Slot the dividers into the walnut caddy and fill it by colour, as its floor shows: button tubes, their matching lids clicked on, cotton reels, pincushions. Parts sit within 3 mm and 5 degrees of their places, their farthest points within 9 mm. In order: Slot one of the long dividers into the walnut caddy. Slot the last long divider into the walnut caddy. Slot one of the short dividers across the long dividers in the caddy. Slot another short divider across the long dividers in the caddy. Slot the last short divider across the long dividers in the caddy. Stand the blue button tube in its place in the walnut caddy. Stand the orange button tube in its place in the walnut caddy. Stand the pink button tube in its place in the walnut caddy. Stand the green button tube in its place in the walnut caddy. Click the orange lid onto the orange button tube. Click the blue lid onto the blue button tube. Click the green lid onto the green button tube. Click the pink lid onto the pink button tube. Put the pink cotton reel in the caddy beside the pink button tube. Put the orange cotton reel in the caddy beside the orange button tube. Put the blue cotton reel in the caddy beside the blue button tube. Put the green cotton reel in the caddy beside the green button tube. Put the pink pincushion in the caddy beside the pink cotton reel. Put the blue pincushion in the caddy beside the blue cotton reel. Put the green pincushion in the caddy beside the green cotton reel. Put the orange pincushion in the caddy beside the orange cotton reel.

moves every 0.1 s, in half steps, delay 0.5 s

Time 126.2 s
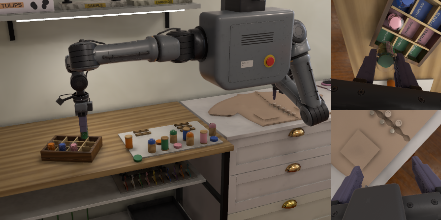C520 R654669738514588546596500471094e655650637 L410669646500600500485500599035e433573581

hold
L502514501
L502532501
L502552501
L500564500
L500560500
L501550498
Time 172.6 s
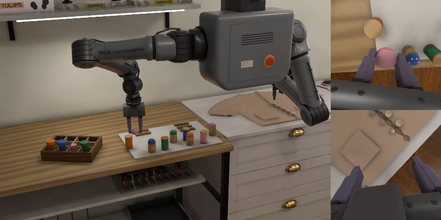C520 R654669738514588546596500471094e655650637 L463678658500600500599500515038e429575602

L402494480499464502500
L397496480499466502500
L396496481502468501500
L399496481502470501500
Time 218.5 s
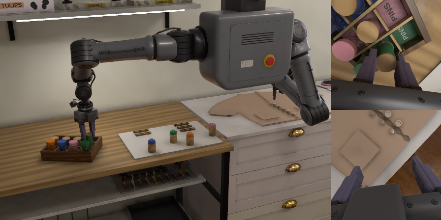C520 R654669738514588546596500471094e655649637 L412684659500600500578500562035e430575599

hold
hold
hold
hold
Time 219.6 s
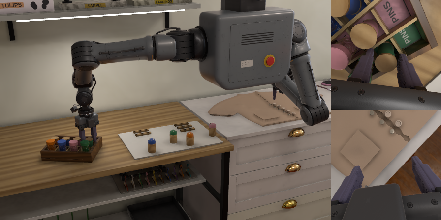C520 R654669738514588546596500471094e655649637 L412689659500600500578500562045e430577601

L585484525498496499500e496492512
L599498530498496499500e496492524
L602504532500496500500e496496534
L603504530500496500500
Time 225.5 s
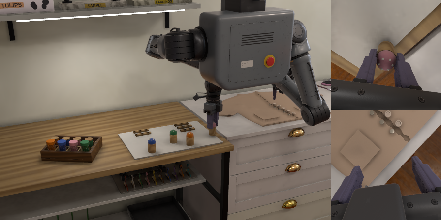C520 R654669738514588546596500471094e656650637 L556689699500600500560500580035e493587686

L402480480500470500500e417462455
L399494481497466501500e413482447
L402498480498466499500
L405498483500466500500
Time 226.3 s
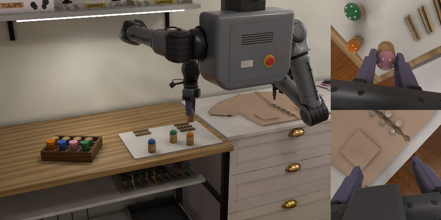C520 R654668738514588546596500471094e655650637 L526670694500600500535500594035e466569676

L418498485500464500500e458492434
L421498487501464503500
L421498487501464503500
L423498485500464500500
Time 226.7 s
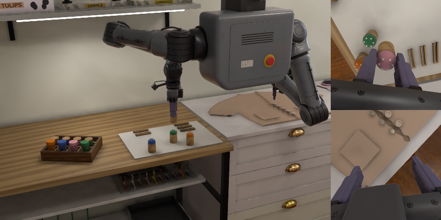C520 R654668738514588546596500471094e654650637 L506670691500600500508500600035e450568662

L423498485500464500500
L423498485500466500500
L424500486500466500500
L424500486500464500500
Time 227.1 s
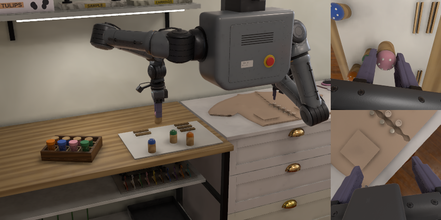C520 R654669738514588546596500471094e655650637 L489670688500600500480500598035e440568647

L421498487500464500500
L420498486500464500500
L421498484499464502500
L421498484499464502500
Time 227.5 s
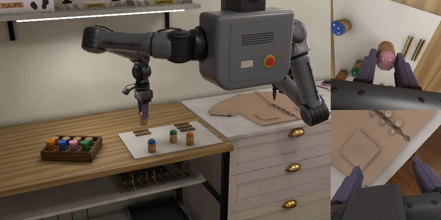C520 R654669738514588546596500471094e655650637 L471669685500600500454500589035e434568633

L417498486500464500500
L415498485502464501500
L412498483502466501500e499494473
L409498483500466500500e500496483
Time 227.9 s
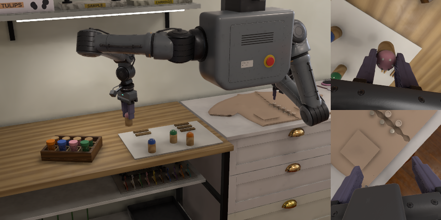C520 R654669738514588546596500471094e655650637 L454669682500600500431500573035e431569621

L404498484500464500500e501500488
L402500480499464502500
L400498482499468502500
L411500485500472500500
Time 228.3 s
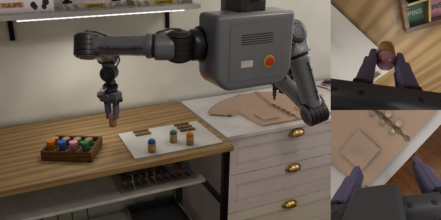C520 R654669738514588546596500471094e655650637 L435669679500600500414500551035e430570613

L426504488502478501500
L455514491501486503500
L481522496499492502500
L496516499500496500500
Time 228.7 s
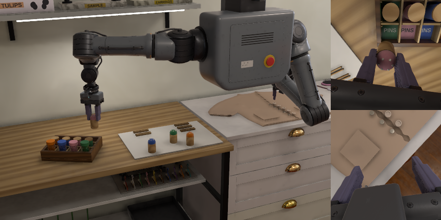C520 R654669738514588546596500471094e655650637 L414668675500600500404500526035e429570610

hold
hold
hold
hold
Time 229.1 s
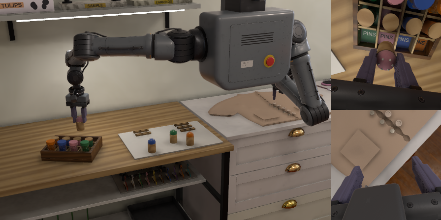C520 R654669738514588546596500471094e655650637 L400670673500600500401500512035e429571612

L502512501
L502530501
L502548501
L499560502
L500556500
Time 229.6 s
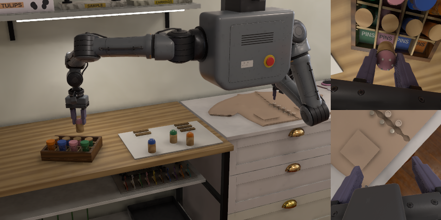C520 R654669738514588546596500471094e655650637 L400672673500600500401500511035e429572613

L500546500e502516518
L498534499e501510516
L499522502500500500510
L500510500
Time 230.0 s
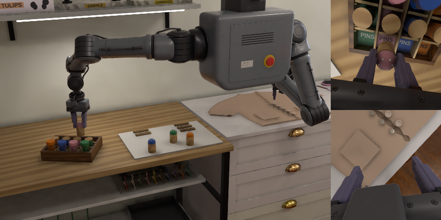C520 R654669738514588546596500470094e655650637 L400678673500600500401500511035e430574615

hold
hold
L500500500
hold
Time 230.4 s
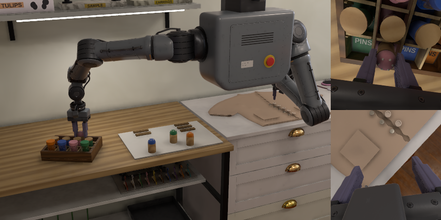C520 R654669738514588546596500471094e656650637 L400689673500600500401500511035e431578619

hold
hold
hold
hold
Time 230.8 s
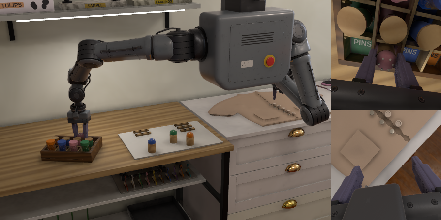C520 R654669738514588546596500471094e655650637 L400690673500600500401500511043e431579620

L500486500
L500470500
L500448500
L508434498500500500505
L531440494500504500500
L556460490500510500500
L579484484498516499500
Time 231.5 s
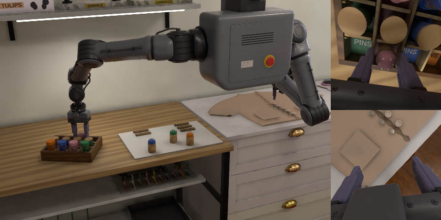C520 R654669738514588546596500471094e655650637 L400689673500600500401500511045e431578619

L596500481498522499500
L600504482500526500500e498496467
L601504480501528498500e499494473
L601504480501530498500
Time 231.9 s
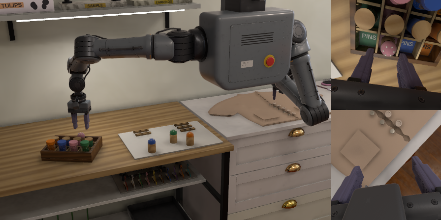C520 R654669738514588546596500471094e655650637 L403676673500600500401500512050e429573612

L601506480500532500500
L601506480498532499500
L602504483498532499500
L600504482498532499500
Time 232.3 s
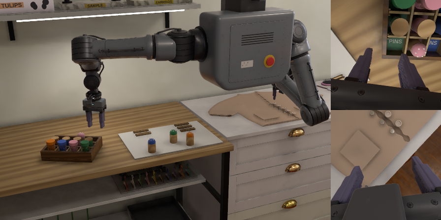C520 R654669738514588546596500471094e655650637 L422675669499600500404499528050e429572604

L601504480501530498500
L601504480501528498500
L599506481498526499500e500502553
L588508485498522499500
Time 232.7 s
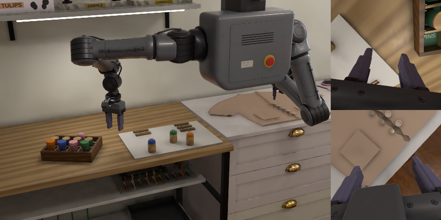C520 R654669738514588546596500470094e655650637 L445676664499600500413499550050e429573601

L571510489500516500500
L544518489500510500500
L521522495501506498500
L506514499
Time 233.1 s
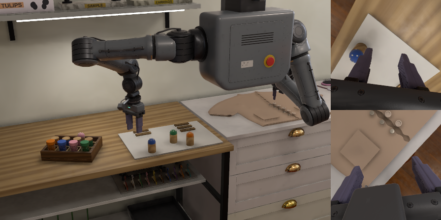C520 R654669738514588545596500470094e655650637 L467676659500600500427499568050e429574606

L500504500500502500500
hold
L500500500
hold
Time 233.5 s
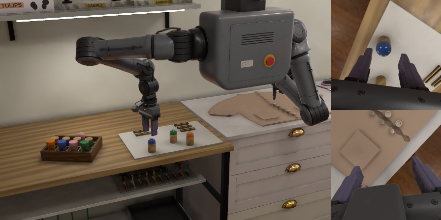C520 R654669738514588546596500470094e655649637 L483679656499600500437500577050e430576617

hold
L500510500
L500522500
L500536500
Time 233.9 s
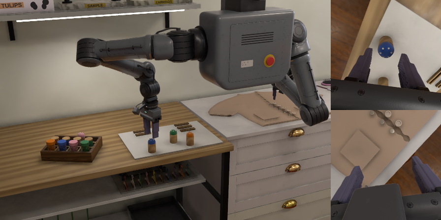C520 R654669738514588546596500471094e655649637 L483681656500600500438500578050e430577618

L499542502
L500536500
L500524500
L500512500
hold
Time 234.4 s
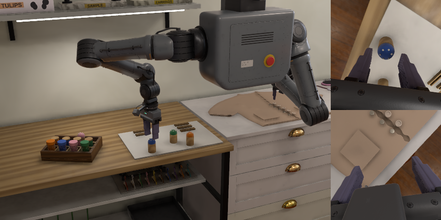C520 R654669738514588546596500470094e655649637 L483683656500600500438500578050e430579618

hold
L498500499500500500482
hold
L500500500
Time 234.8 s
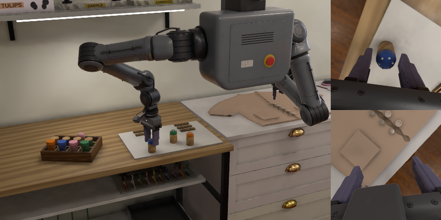C520 R654669738514588546596500471094e655649637 L483691656500600500438500578050e431582620

hold
hold
hold
L500500500500500500496
hold
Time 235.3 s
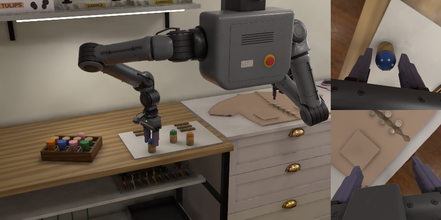C520 R654669738514588546596500471094e655649637 L483691656500600500438500578048e431583620

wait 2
L500488500
L497472501e498480499
L489448502
L478428504
L457424506
L434434510
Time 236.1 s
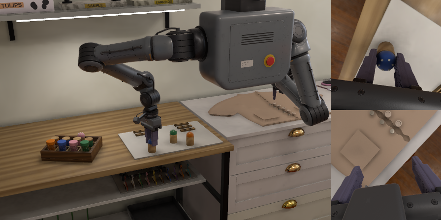C520 R654669738514588546596500471094e655649637 L483691656500600500438500578035e431583620

L417454515
L405472517
L403488518
L400494518
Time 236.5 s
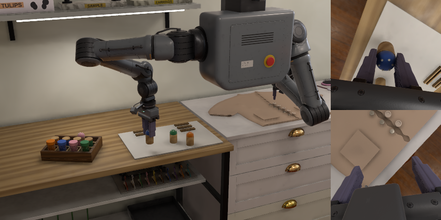C520 R654669738514588546596500471094e655650637 L480678657500600501438499578035e430577616

L400498518
L400498518e498494496
L400498518e499490504
Re504500501 L397496519
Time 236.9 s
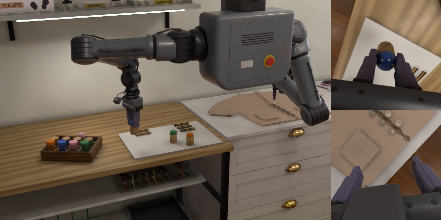C520 R654669738514588546596500471094e655650637 L461669660500600500438500578035e429572602

L398496517
L401496517
L403496518
L400498518e501490544
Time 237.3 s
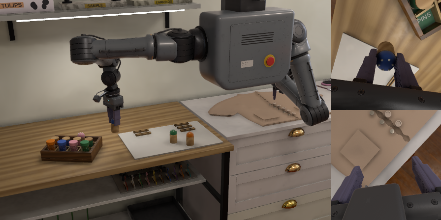C520 R654668738514588546596500471094e655650637 L439669665500600500438500578035e430571598

L400498518
L401496519
L414500516
L430504513
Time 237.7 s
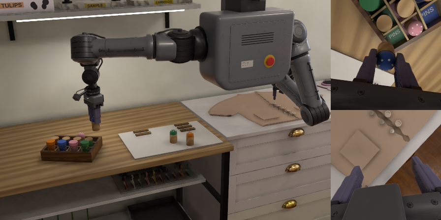C520 R654669738514588546596500471094e655650637 L416668669500600500438500578035e429570602

L457514506
L481522504
L496516499
L498506499
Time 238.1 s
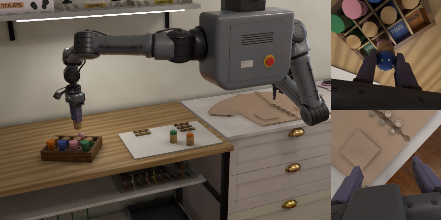C520 R654669738514588546596500471094e655650637 L395668673500600500438500578035e430569613

hold
hold
hold
L500514500
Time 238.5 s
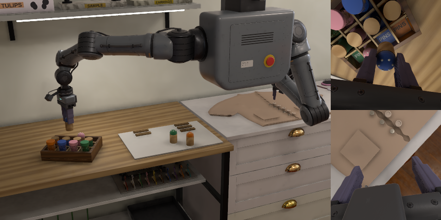C520 R654669738514588546596500471094e655650637 L387671675500600500438500579035e431572623

L500530500
L500550500
L502562501
L500558500
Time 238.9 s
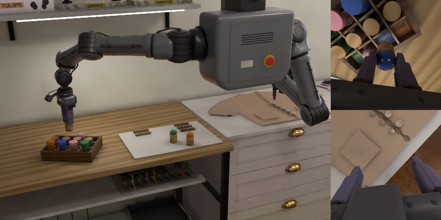C520 R654669738514588546596500471094e655650637 L387671675500600500438500578035e431572623

L500548500
L500534500
L500524500500500500510
hold
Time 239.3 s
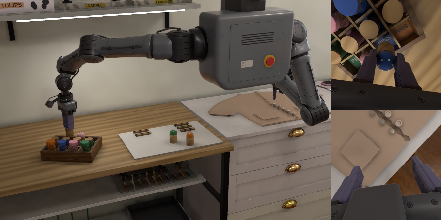C520 R654669738514588546596500470094e655650637 L387679675500600500438500578035e431576625

L500504500
hold
hold
hold
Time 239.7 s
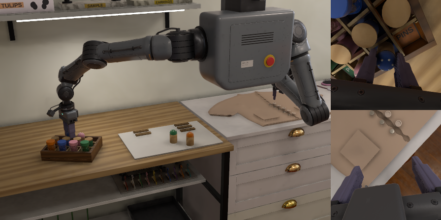C520 R654669738514588546596500471094e655649637 L387689675500600500438500578035e433582629

hold
hold
hold
hold
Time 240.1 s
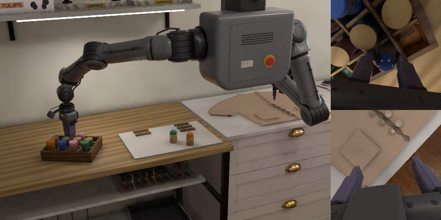C520 R654669738514588546596500471094e655650637 L387690675500600500438500578045e433583629

L500486500
L500470500
L500446500
L507430500500500500505
L532440503e487456462
L560462505
L584484505
L599498505
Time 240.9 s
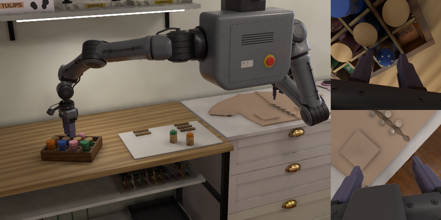C520 R654669738514588546596500471094e655650637 L387685675500600500438500578045e433581628

L605502507
L606504508
L605504507
L605504507e498496499
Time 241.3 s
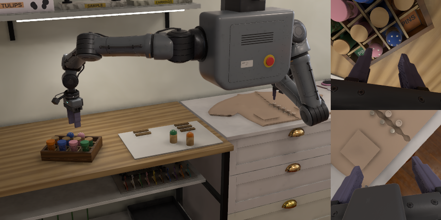C520 R654669738514588546596500471094e655650637 L396674675500600500438500578050e430573619

L605504507
L604502509
L603504506
L605504507
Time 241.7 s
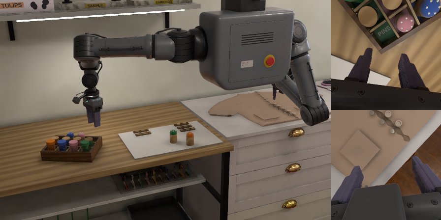C520 R654669738514588546596500471094e655650637 L419675676499600500438499578050e429572612

L605504507
L602502507e508502552
L604502509e511502558
L604502509e515504566
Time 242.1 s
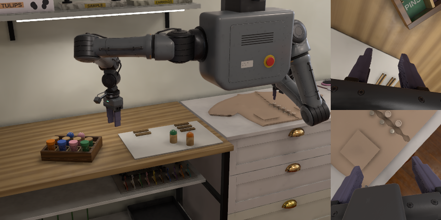C520 R654669738514588546596500471094e656650637 L442675678500600500438500578050e429572613

L605504507
L605504507
L605504507
L602504507
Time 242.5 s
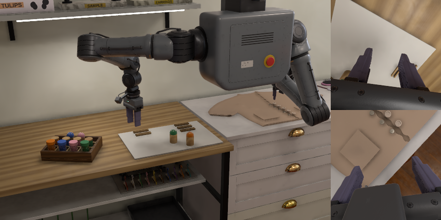C520 R654669738514588546596500471094e656650637 L465676679500600500438500578050e431574621

L590504507
L574508505e540512565
L545516502
L519522501
